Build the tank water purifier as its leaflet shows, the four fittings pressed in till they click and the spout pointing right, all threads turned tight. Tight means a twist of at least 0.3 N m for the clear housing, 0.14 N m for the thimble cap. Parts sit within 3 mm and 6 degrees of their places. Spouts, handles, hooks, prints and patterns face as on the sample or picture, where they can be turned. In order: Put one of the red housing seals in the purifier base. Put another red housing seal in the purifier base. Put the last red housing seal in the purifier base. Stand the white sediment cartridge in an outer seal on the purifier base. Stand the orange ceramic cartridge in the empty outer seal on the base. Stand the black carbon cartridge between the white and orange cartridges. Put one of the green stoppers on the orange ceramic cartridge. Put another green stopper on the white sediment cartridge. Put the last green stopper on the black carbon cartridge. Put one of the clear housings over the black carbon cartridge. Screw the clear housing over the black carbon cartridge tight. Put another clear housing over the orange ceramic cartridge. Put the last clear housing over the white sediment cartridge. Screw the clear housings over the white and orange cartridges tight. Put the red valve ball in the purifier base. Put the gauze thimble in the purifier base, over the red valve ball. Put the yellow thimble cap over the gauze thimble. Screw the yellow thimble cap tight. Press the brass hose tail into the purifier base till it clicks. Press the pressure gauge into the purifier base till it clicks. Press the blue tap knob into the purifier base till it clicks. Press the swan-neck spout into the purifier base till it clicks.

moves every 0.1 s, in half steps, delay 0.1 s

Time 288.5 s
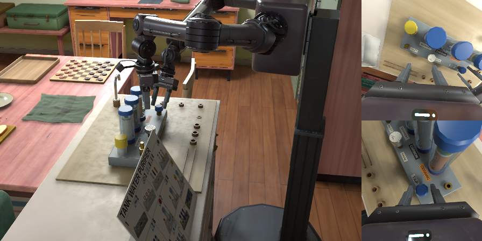C529 R478707654475586456414500550046e542611733 L472679597500600500482500598054e521595543

R502392500e510440512
R504388501e511436506
R504404501
R504432501
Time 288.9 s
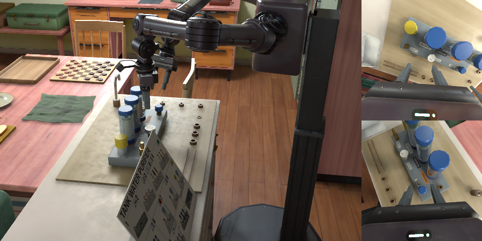C529 R478684654474586456414500550046e546598736 L472679597500600500482500598054e521595543

R502460502
R502484502
hold
hold
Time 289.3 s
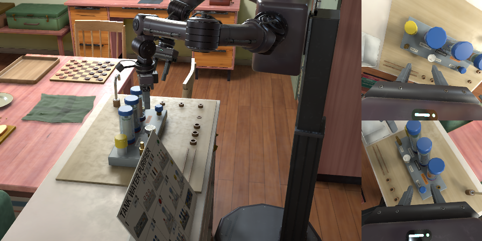C529 R478679654475586456413500550046e546596737 L472679597500600500482500598054e521595543

hold
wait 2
R506500503
hold
hold
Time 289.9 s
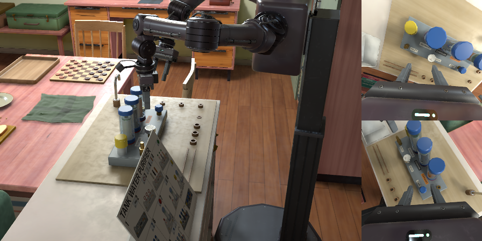C529 R478679654475586456413500550046e547596737 L472679597500600500482500598054e521595543

hold
B500500503
B500500512
B500500523
B501500535
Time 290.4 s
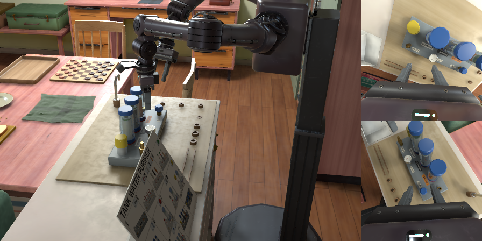C529 R478679650476586455412500547046e543596735 L474679592500600500479500598054e524595540

B501500546
R502498498 B501500555
B501500562
B501501568
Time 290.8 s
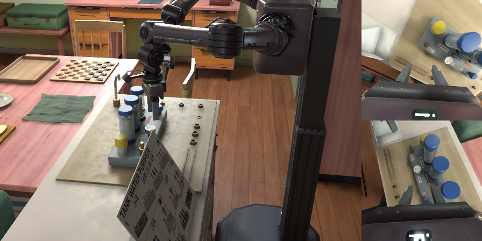C529 R478679628484586452405500532046e528596722 L483679570500600500463500593054e542595527

B502501572
B502500575
B501500575
B501500573
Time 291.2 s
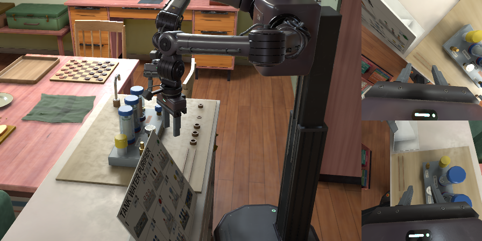C529 R485679594497586450400500506046e511596702 L504679540500600500440500580054e569595515

B501500569
B501500564
B501500556
B501500548
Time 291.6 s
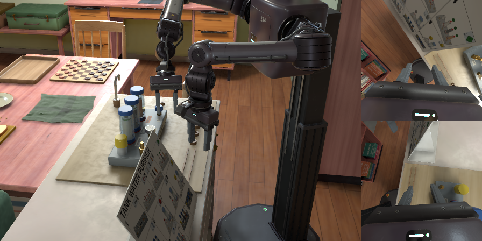C529 R494679574505586450401500489046e500596681 L523679524499600500427499569054e594595510

B501500538
B501500526
B500500514
hold
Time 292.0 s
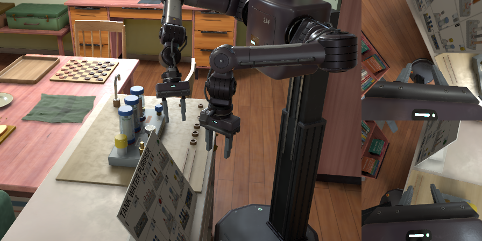C529 R500679564510586451402500481046e496596672 L533679517499600500422499562054e605595509

hold
hold
hold
hold
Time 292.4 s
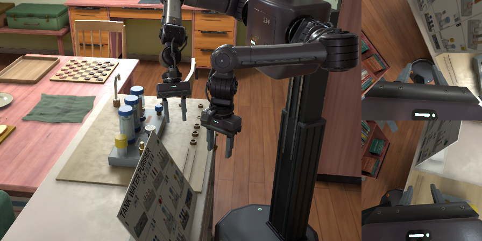C529 R500679565510586450402500481046e497596672 L533679517499600500422500562054e605595509

E499500
E484500
R501498504 E456500
E422500
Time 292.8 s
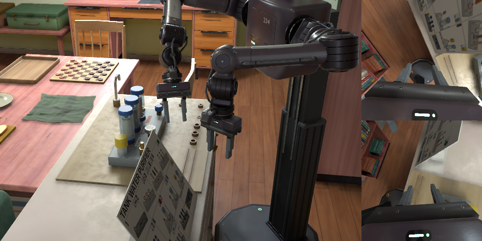C529 R500679564510586450402500481046e496596672 L533679517500600500422500562054e605595509

E394500
E379500
E381500
E400500
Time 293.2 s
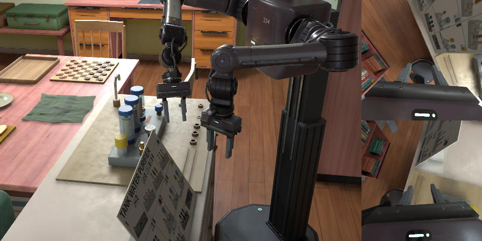C529 R500679565510586450402500481046e496596672 L533679517500600500422500562054e605595509

E434500
hold
hold
hold
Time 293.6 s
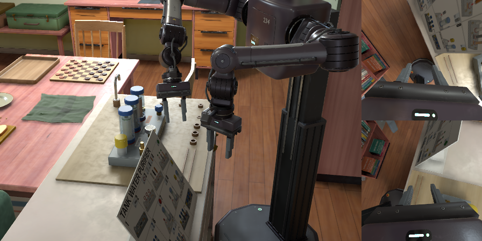C529 R500679565510586450402500481046e496596672 L533679517499600500422500562054e605595509

hold
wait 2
R490498523502502500484
R479498547504502500500
R462500575508504499500
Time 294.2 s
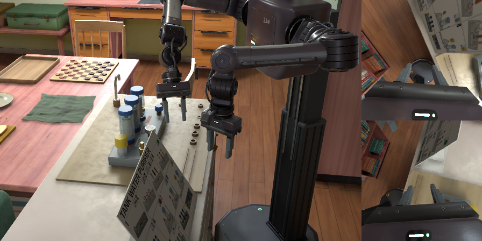C529 R498679567509587451402500481046e496595676 L533679517499600500422500562054e605595509

R449500600510506499500e497490562
R439500614512508499500e503482568
R439500618512508499500e507486567
R441500616514508499500e509488565
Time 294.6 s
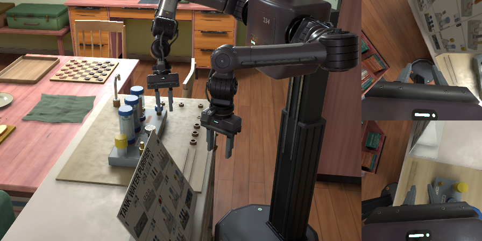C529 R486679589508590458401502486030e497592692 L533679517500600500422500562054e605595509

R439500616514508499500e510492555
R439500616514508499500e512492553
R439500616512508499500e515492547
R439500618512508499500e515492541
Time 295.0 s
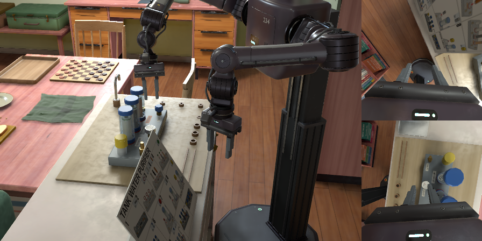C529 R472680615506594467400504493030e500590705 L533679517499600500422500562054e605595509

R439500618514508501500e511504537
R439500614514508501500e508512533
R442502608512508501500e504516524
R453502589510506501500e501516514
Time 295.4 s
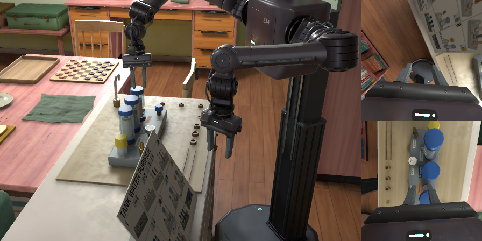C529 R458680640505597476400505499030e503592715 L533679517499600500422500562054e605595509

R467504566508504501500
R474504552508504501500
R474504552508504501500
R463508571508506503500
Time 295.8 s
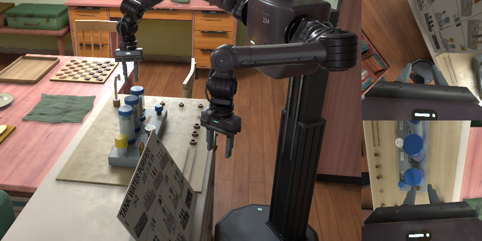C529 R450681655504598481400504503030e503593716 L533679517500600500422500562054e605595509

R451512597510508503500
R444514610512508501500
R440514612512508501500
R442514608512508503500
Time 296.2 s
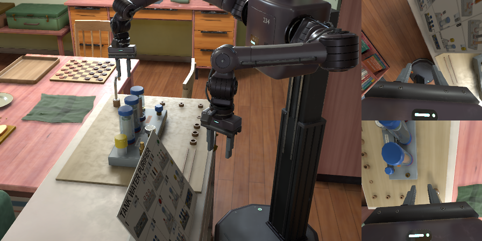C529 R439684677502599489400503509030e502595716 L533679517499600500422500562054e605595509

R451514599512506503500
R467518568508504503500
R483522535506504502500
R497516514
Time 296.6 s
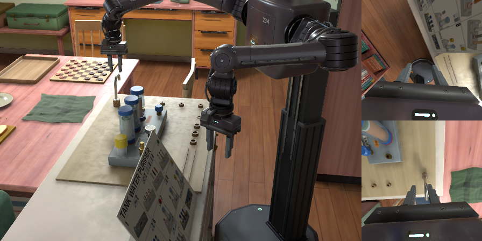C529 R429688695501600495401502513030e500599712 L533679517500600500422500562054e605595509

R502504502
hold
hold
hold
hold
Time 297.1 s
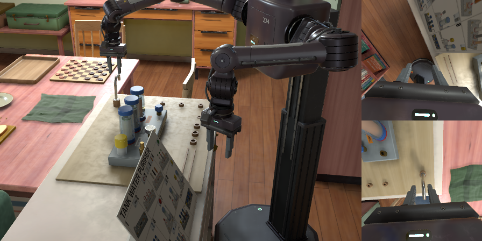C529 R428690696500600496401501514030e500599712 L533679517500600500422500562054e605595509

hold
hold
hold
R504496498
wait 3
R502510502
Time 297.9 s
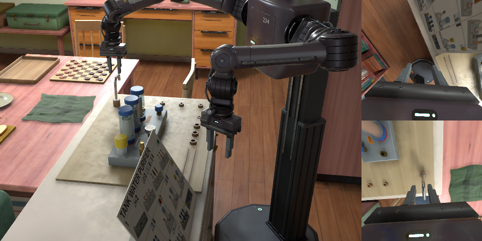C529 R428689696500600496401501514030e500599712 L533679517500600500422500562054e605595509

R500524504500498502500e492528493
R500534504
R502542504
R502544500
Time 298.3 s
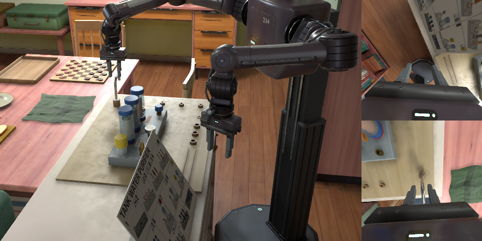C529 R428698696500600496401500513030e499604712 L533679517500600500422500562054e605595509

R502542500
R504534500
R504526498
R504514500
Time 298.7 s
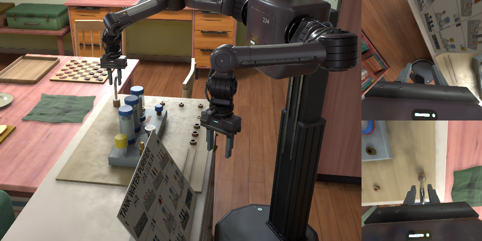C529 R427705696500600496401500513030e498609711 L533679517500600500422500562054e605595509

hold
hold
R504496500502500500470
hold
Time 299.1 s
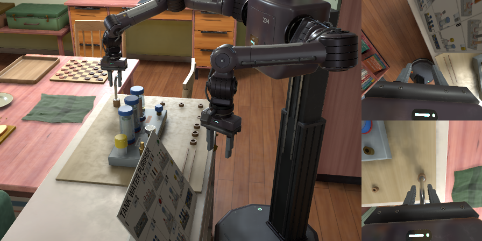C529 R428706696500600497401500513030e498609710 L533679517500600500422500562054e605595509

hold
hold
hold
hold
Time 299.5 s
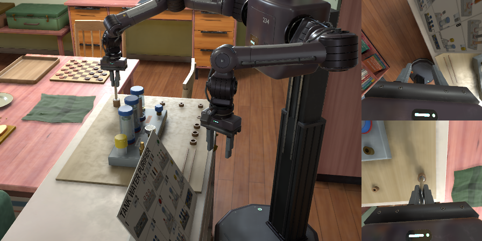C529 R427706696500600497401500513011e498609710 L533679517500600500422500562054e605595509

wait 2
R504478500
R506456498
R515438491
R530434476
